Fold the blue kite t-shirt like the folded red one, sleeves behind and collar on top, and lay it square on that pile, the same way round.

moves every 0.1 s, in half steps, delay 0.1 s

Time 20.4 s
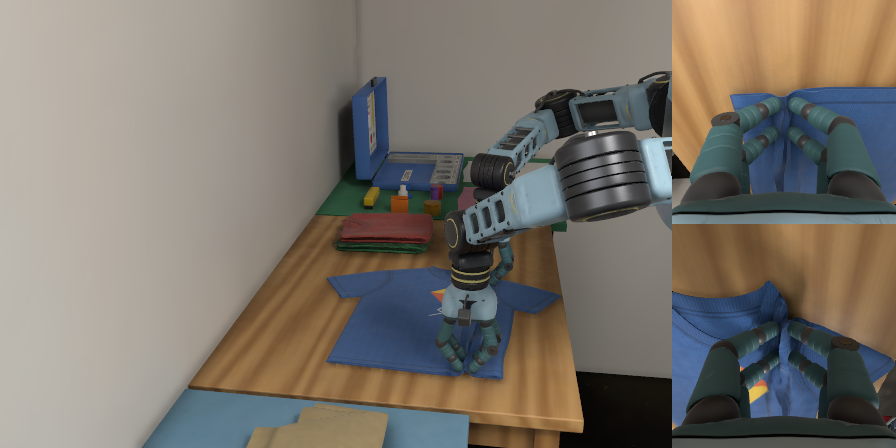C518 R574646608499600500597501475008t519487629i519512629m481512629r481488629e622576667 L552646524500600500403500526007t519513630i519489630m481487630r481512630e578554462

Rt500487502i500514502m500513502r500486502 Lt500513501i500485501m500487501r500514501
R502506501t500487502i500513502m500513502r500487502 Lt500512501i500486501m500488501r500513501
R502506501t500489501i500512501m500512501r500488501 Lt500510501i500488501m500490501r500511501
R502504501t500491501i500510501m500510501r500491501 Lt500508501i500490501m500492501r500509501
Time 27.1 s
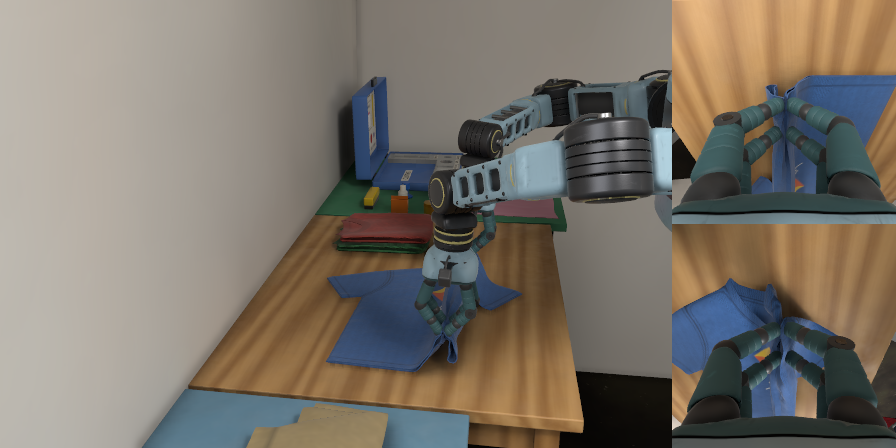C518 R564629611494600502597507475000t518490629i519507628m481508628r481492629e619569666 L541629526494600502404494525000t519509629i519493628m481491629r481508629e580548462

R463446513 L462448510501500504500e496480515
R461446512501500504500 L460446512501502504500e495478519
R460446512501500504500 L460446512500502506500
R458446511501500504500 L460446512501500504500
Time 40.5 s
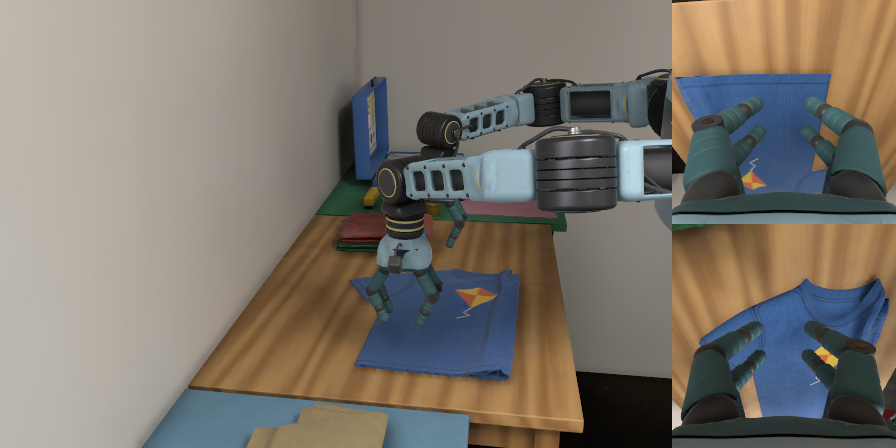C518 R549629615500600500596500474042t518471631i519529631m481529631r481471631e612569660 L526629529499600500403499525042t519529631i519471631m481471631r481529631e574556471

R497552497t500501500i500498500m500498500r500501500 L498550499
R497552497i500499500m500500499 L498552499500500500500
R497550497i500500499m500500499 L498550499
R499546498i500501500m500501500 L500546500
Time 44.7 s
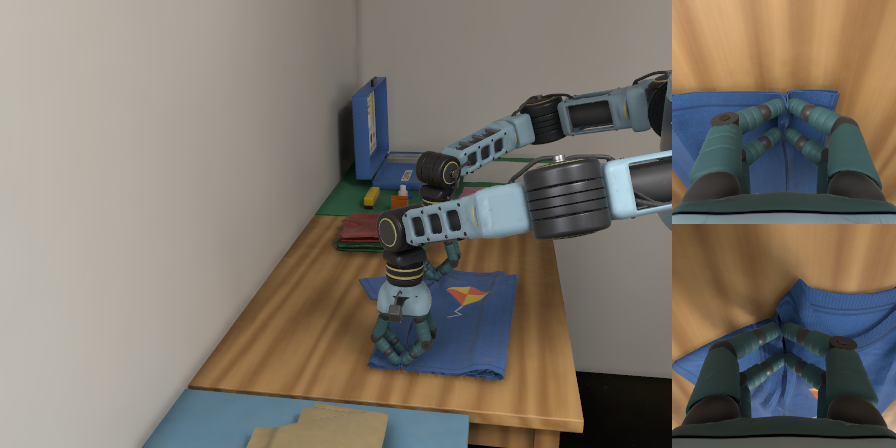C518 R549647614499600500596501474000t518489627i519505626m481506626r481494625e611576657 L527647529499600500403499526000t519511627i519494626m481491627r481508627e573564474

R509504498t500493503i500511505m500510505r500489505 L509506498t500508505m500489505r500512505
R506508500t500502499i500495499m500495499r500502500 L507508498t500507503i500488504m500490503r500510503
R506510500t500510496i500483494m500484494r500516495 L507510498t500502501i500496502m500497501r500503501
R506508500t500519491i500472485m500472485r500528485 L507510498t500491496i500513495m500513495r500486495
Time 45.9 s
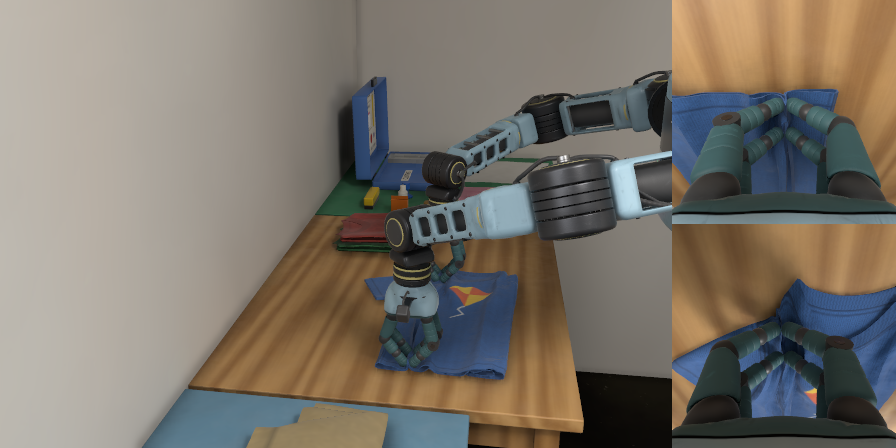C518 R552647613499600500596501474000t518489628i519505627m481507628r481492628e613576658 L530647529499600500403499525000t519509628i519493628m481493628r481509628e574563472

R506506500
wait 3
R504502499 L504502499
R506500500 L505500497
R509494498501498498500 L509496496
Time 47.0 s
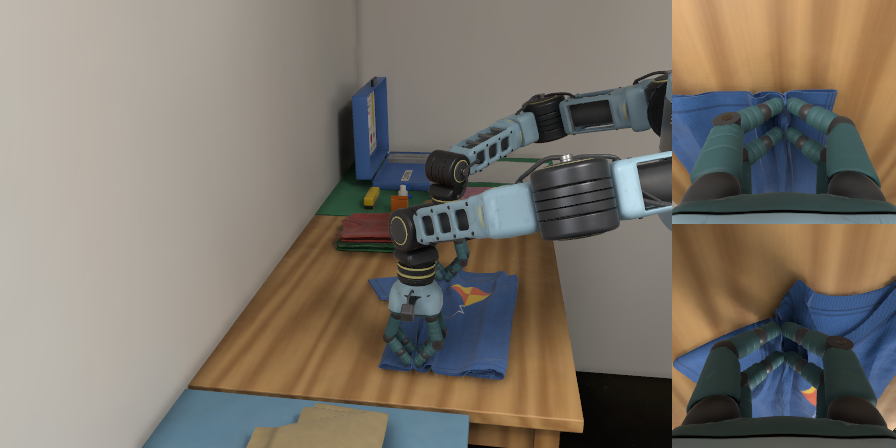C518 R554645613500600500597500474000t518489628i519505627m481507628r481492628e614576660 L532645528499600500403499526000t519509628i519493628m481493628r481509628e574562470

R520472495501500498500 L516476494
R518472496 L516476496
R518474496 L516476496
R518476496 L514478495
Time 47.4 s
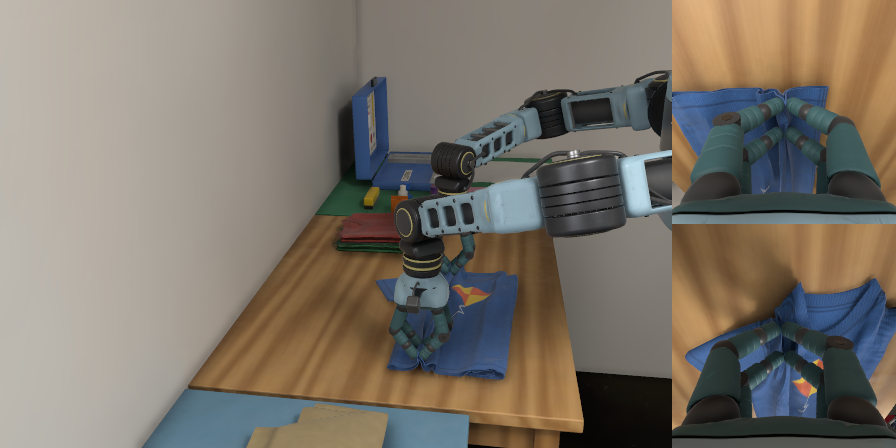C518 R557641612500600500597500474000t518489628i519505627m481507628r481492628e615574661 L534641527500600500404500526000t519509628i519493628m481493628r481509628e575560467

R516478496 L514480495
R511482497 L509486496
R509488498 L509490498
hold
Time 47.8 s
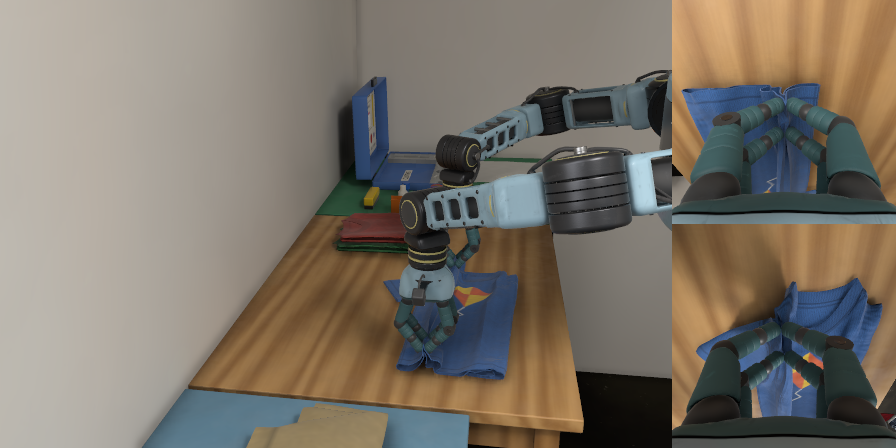C518 R559637612500600500597500474000t518489628i519505627m481507628r481492628e616573662 L536638527500600500404500526000t519509628i519493628m481493628r481509628e576559466

L504496499
R502498501 L502498499498500499500
R502498501
hold
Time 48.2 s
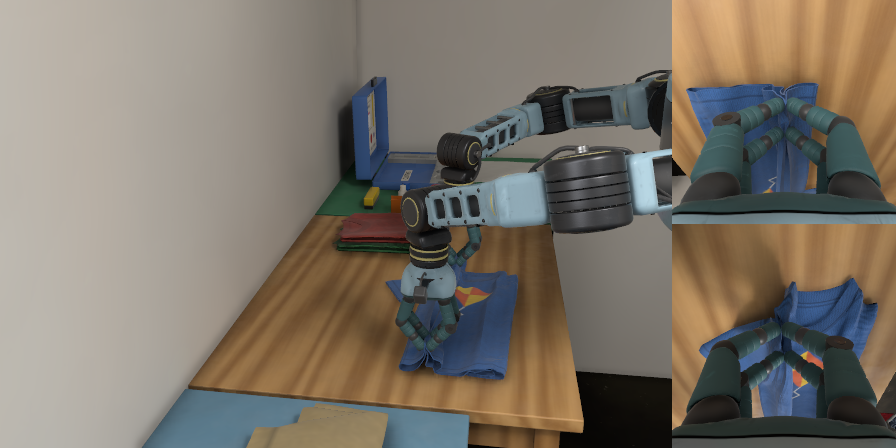C518 R559637612501600500597500474000t518489628i519505627m481507628r481492628e616573663 L536638526500600500404501526000t519509628i519493628m481493628r481509628e576559466

hold
R504496499 L504496499
R507492498 L504494499
R511486497 L509488498
R516480496499500498500 L513484497501500498500
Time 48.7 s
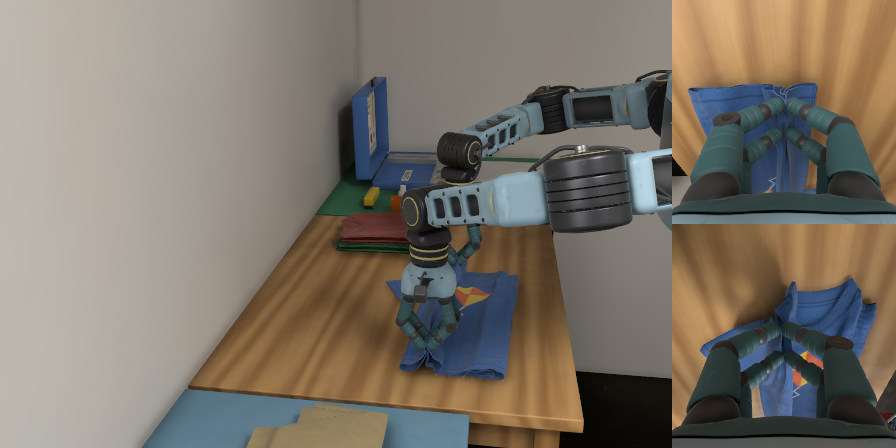C518 R560636612501600500597500474000t518489628i519505627m481507628r481492628e616572663 L536638526501600500404501526000t519509628i519493628m481493628r481509628e576559465

R520474495 L518478496
R524468494 L520474495
R529464493501500498500 L522470494499500498500
R532460490499500496500 L525468492
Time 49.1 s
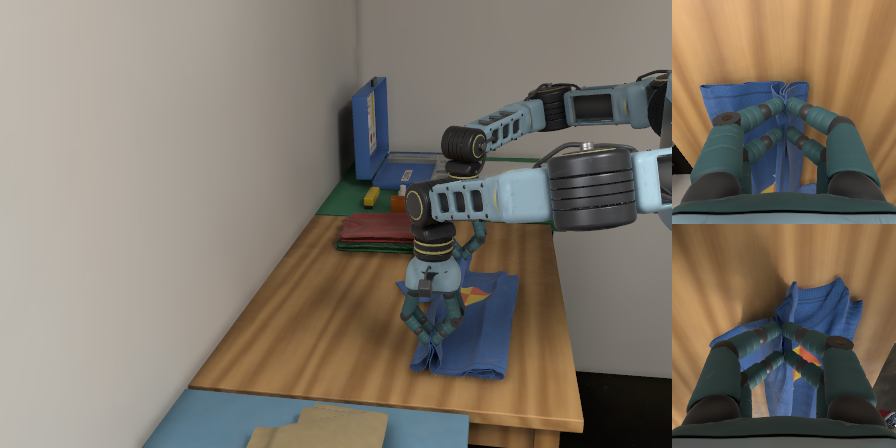C518 R563632611501600500597499474000t518489628i519505627m481507628r481492628e617571664 L539634526501600500404501526000t519509628i519493628m481493628r481509628e578557463

R536458489 L527466493499500496500
R538456490 L529464493
R540454490499500496500 L531464492499500496500
R540452490 L533462492
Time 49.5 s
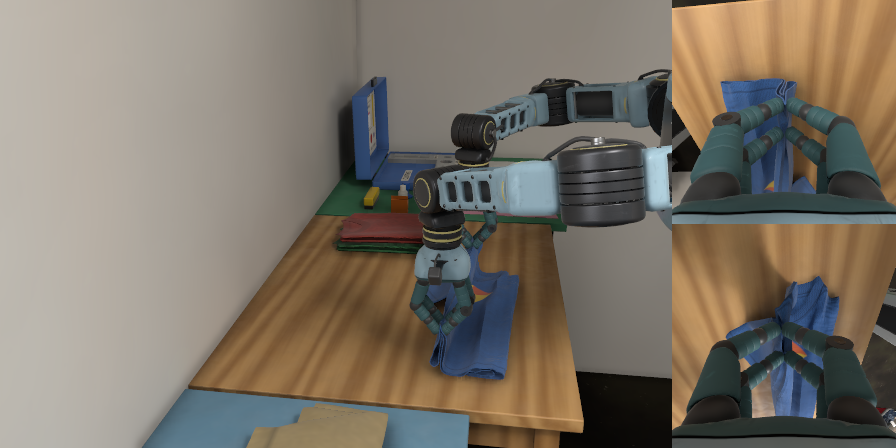C518 R568625609503600499597497474000t518489628i519505628m481507628r481492628e619568666 L543629525503600499404503526000t519509628i519493628m481493628r481509628e579555460

R540454488499500496500 L533462492499500496500
R540456488499500496500 L533464492499500496500
R540458488 L533466492
R540460490499500496500 L531468492499500496500
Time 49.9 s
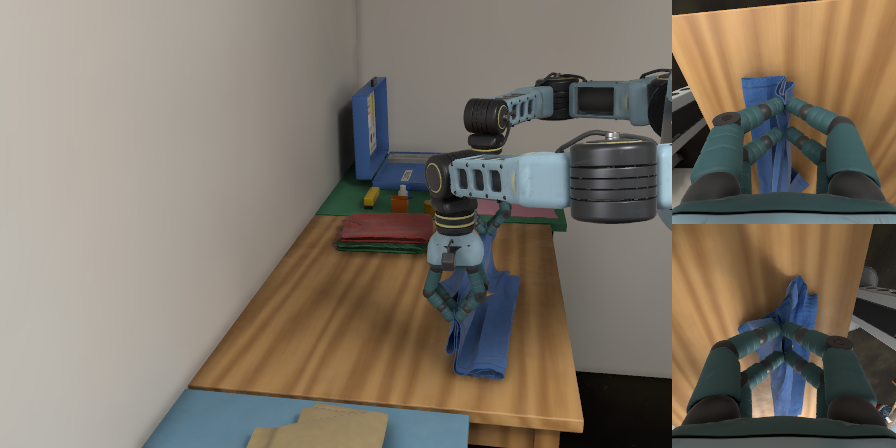C518 R575618608505600499597495474000t518489628i519505628m481507628r481492628e621566668 L548623524505600499404505526000t519509628i519493628m481493628r481509628e581553457

R538462490499500496500 L531470492497500495500
R536464491499500496500 L529472491
R534468490499500496500 L527474493
R531472492 L524476494499500498500
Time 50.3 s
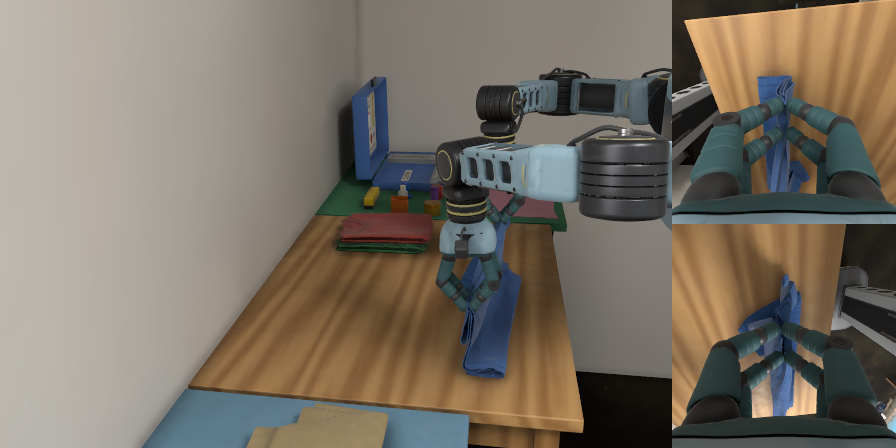C518 R581612606507600498596493474000t518489628i519505628m481507628r481492628e622564669 L553618522507600498404507526000t519509628i519493628m481493628r481509628e583552455

R527478493 L522480496
R522482494499498498500 L520484495
R518486496 L516488496499500498500
R513490497499500498500 L511492499
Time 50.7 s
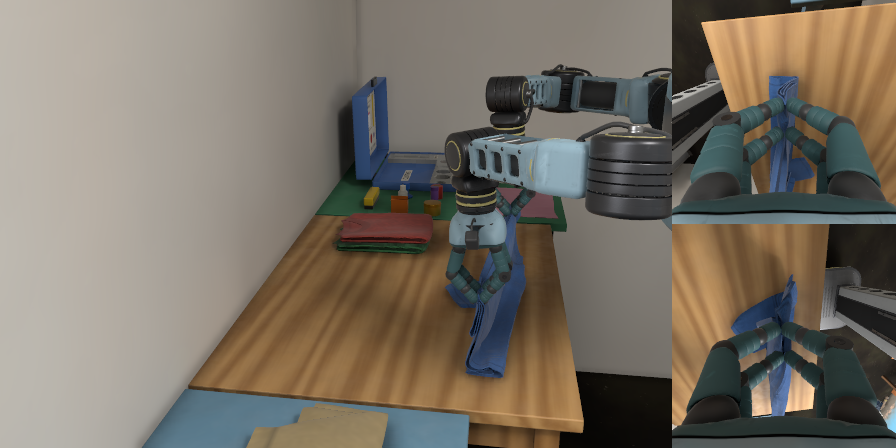C518 R585608605508600498596492475000t518489628i519505628m481507628r481492628e622563669 L556615522507600498404508526000t519509628i519493628m481493628r481509628e584551454

hold
hold
L502498499
hold
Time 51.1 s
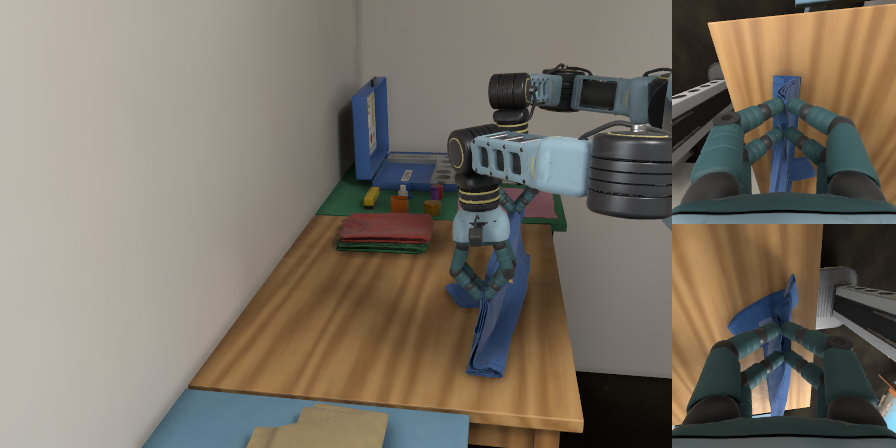C518 R586607605509600498596491475000t518489628i519505628m481507628r481492628e623563669 L557614522508600497404509526000t519509628i519493628m481493628r481509628e584551454

hold
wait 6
R504498499 L504498499
R504496499501500498500 L506496500501500498500
R509494498 L509492498
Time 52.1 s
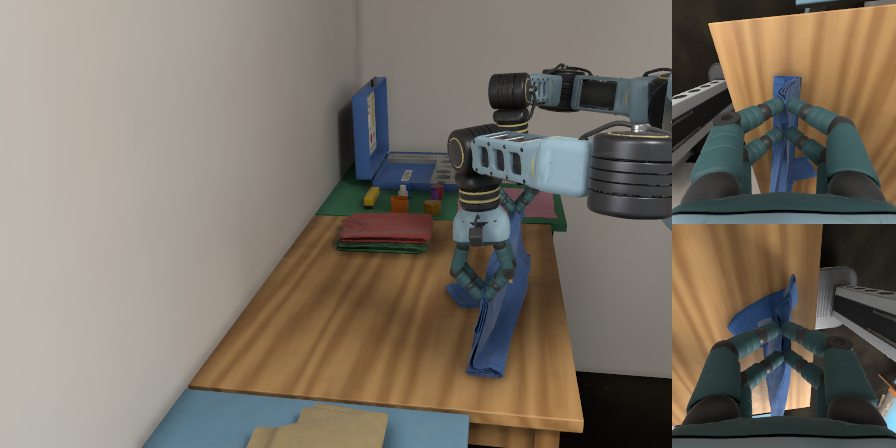C518 R586607605509600498596491474000t518489628i519505628m481507628r481492628e623563669 L557614521509600497404509526000t519509628i519493628m481493628r481508628e585551454

R511490499499500496500 L511488497499500496500
R513488497497500495500 L514486495500500494500
R515488498498500493500 L516484494498500493500
R518488496498500493500 L516484494498500493500
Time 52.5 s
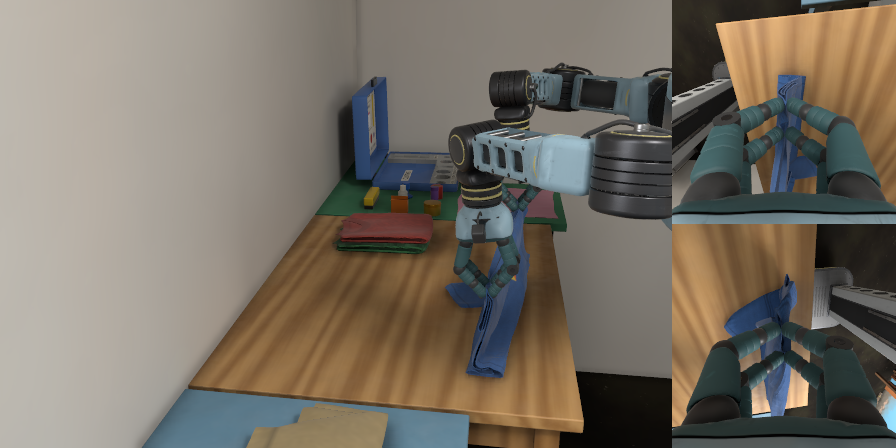C518 R587606604512599497596488475000t518489628i519505628m481507628r481492628e623563669 L559612521511599497404512526000t519509628i519493628m481493628r481508628e585550453

R518488496500500494500 L516484494498500493500
R516488496500500494500 L516486494498500493500
R514490495500500494500 L516486496500500494500e502490501
R511492497 L513490497500500494500
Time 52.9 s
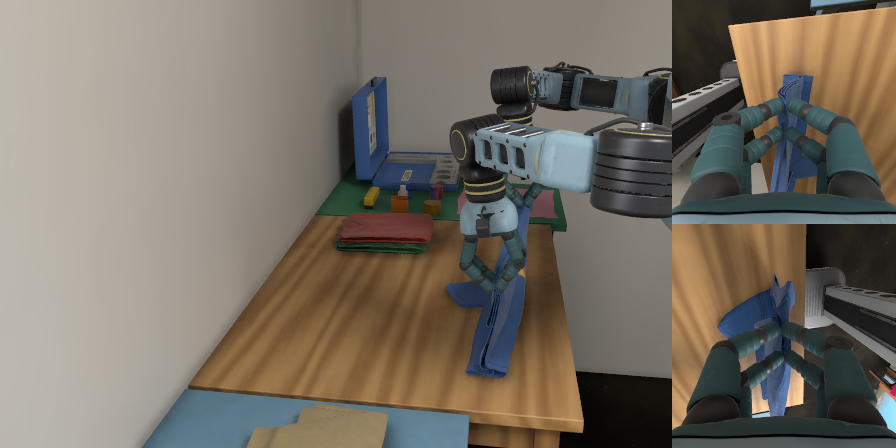C518 R590604604515599496595484475000t518489628i519505628m481507628r481492628e622562669 L561610520515599496405516526000t519509628i519493628m481493628r481508628e585550453

R509494498499500496500 L509492498
hold
hold
L502498499
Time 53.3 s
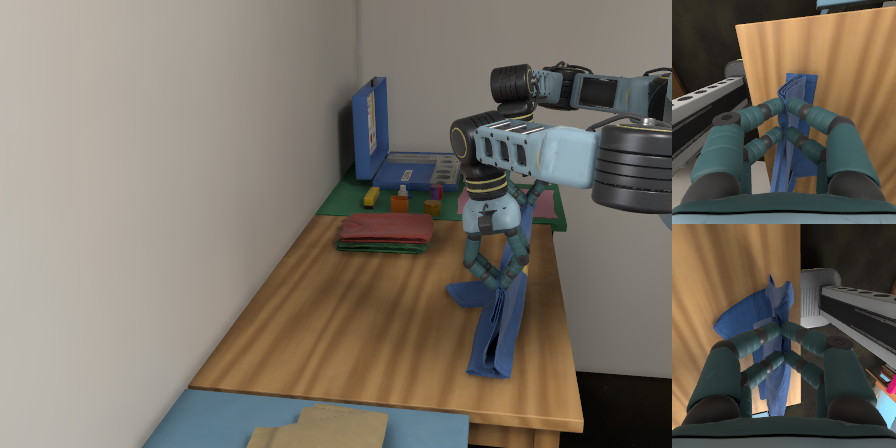C518 R591603603517598496595483475000t518489628i519505628m481507628r481492628e622562669 L562609520517598496405517526000t519509628i519493628m481493628r481508628e586549453

hold
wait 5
R502508501499500498500 L502508501499500498500
R502518501497500495500 L500516500497500495500
R502524501496500493500 L500522500496500493500
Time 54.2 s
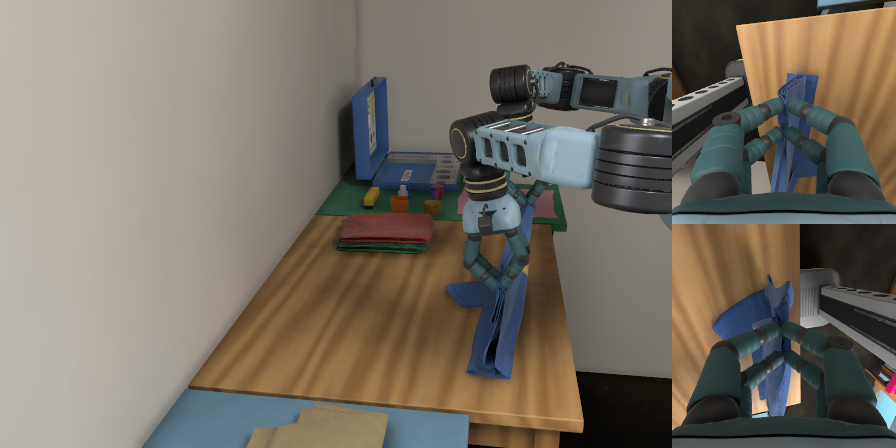C518 R591604603518598495595481475000t518489628i519505628m481507628r481492628e622563669 L562610520518598496405519525000t519509628i519493628m481493628r481508628e585549453

R502528501496500493500 L500526500496500493500
R499528502498500493500 L500528500496500491500t500477486
R495530503498500493500 L498528501498500491500
R493530504498500491500 L496528501498500491500
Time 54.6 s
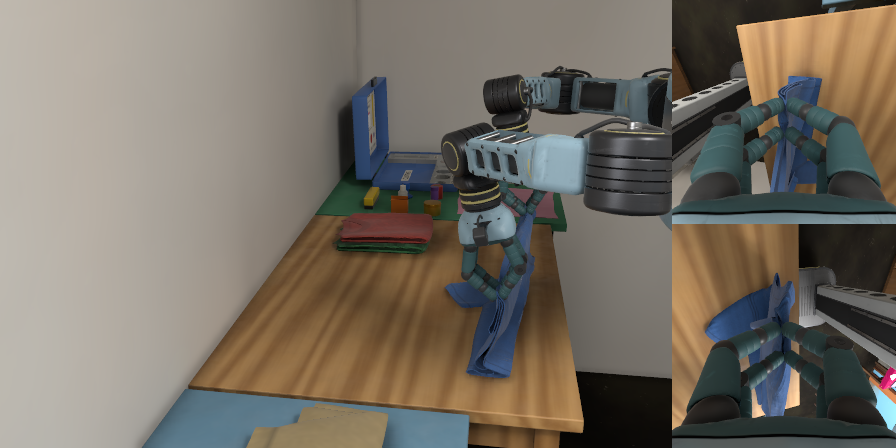C518 R590609604522597494594477475000t518490628i519505628m481507628r481492628e622565669 L562614520523597494406524525000t519509628i519493628m481493628r481508628e583551455

R491530504498500491500 L493528502498500493500
R482532505496500491500i500467474 L487530503496500491500
R473532507496500491500 L482532504496500491500
R466534510497500489500 L478532504497500489500
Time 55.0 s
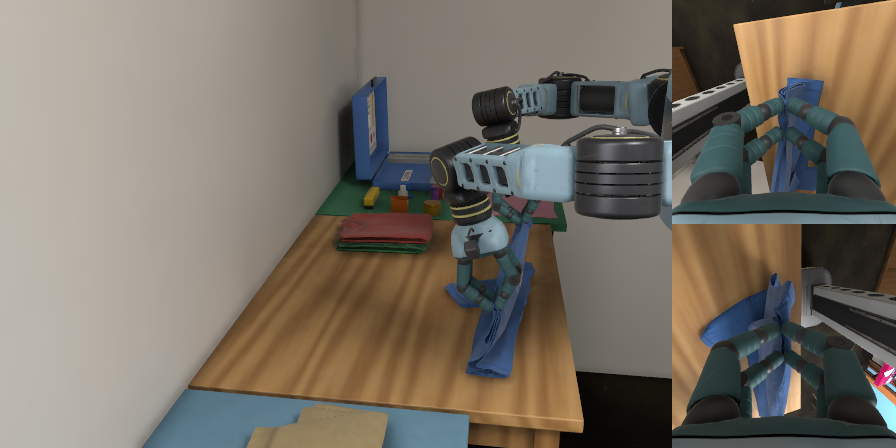C518 R588614604528596492593471476000t518490628i519505628m481507628r481493628e621567668 L560619520528596492408529525000t519509628i519493628m481493628r481508628e581553459

R464534511497500489500e476508481 L476534506497500489500
R464536511497500489500 L476534506497500489500
R464536511497500489500 L476534506496500491500
R464536511498500491500 L473532507498500491500i500533474
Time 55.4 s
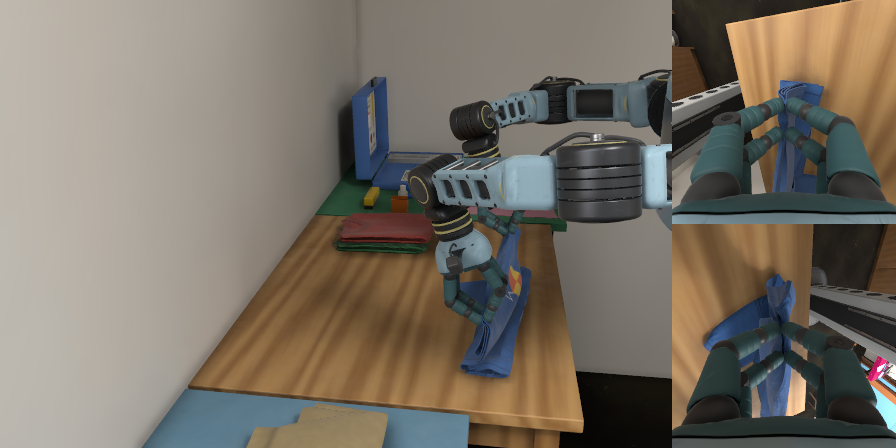C518 R581620606535593490590464476000t518490628i519505628m481507628r481493628e617569665 L556625521535593490410536524000t519509628i519493628m481492628r481508628e577556464

R464538511498500493500 L473530507498500493500
R464538509498500493500 L471530507498500493500
R466538510498500493500 L471530507498500493500
R466538510500500494500 L471530507498500493500
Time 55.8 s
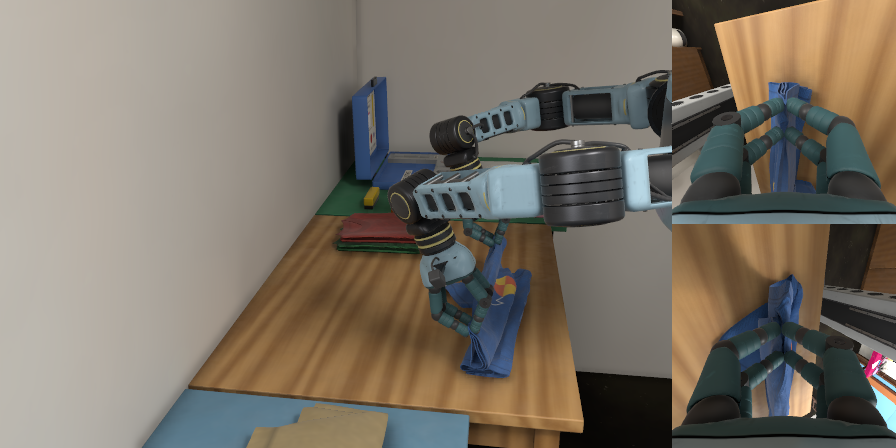C518 R575626608540591489588459477000t518490628i519505628m481507628r481493628e614572661 L551630522539591489412541523000t519509628i519493628m481492628r481508628e574559470

R466538510500500494500 L473530507498500493500
R466538510499500496500 L471528509
R466534510499500496500 L471526509499500496500
R468532510499500498500 L471526509
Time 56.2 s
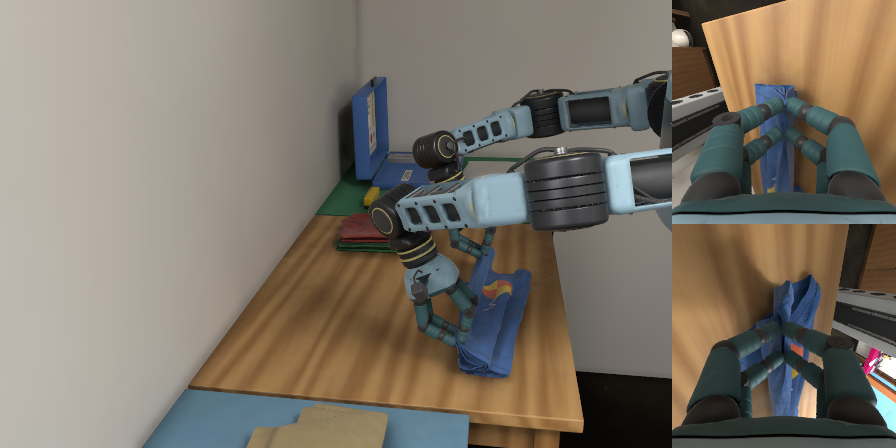C518 R569633609543590488587455477000t518490628i519506628m481507628r481493628e610574657 L546635524543590488413545523000t519509628i519493628m481492628r481508628e572562476

R468532510499500498500 L471526509499500498500
R470532511499500498500 L471526509499500498500
R468532510 L471524509
R471526509 L471520507
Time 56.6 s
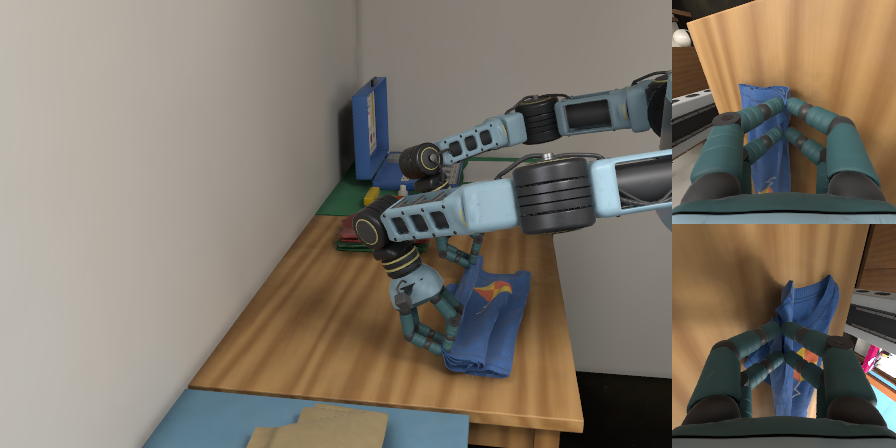C518 R564638611545588488586453478000t518490628i519506628m481507628r481493628e607576652 L541640525545588488415547523000t519509628i519493628m481492628r481508628e571566483

R473520507500500500500 L471516507500500500500
R473514507 L473512507
R473514507 L475510508
R473514507 L475510508
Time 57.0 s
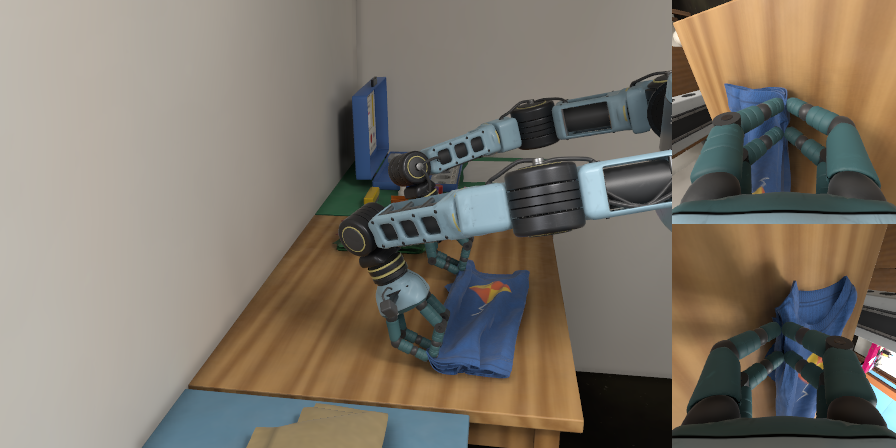C518 R559641612545588487585453478000t518490628i519506628m481507628r481493628e604577647 L536642526546588488415547522000t519509628i519493628m481492628r481508628e570569490

R475512508 L475510508
R475510508501500502500 L473508507
R475508508 L476506506501500504500
R476506506 L476504506
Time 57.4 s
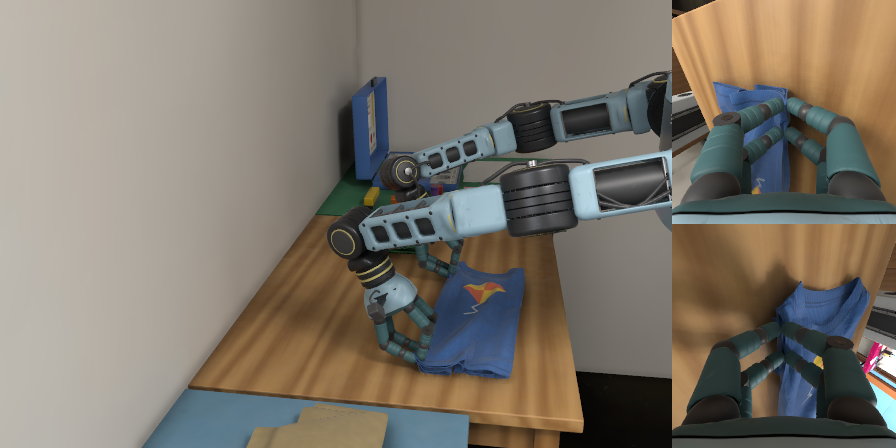C518 R554643613545588487585453478000t518490628i519506628m481507628r481493628e601578643 L531644528545588488415547522000t519509628i519493628m481492628r481508628e570571497

R478504506501500504500 L478502506501500504500
R482502505 L480500505
R484500506501500502500 L486500505
hold
